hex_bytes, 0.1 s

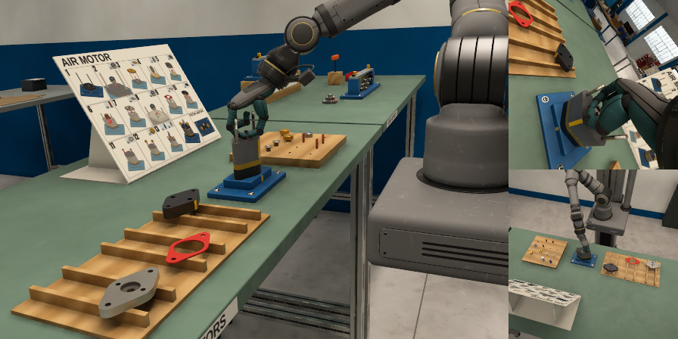R -26 212 895, -5 100 3, -98 -5 -18, 0, tips 15 32 90, 16 44 92, 5 38 53. Base. Camera 306, -2 29 96, 100 5 0

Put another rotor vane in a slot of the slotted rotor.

7FF8027D8800800800FFF800800800800800800800800800800800800
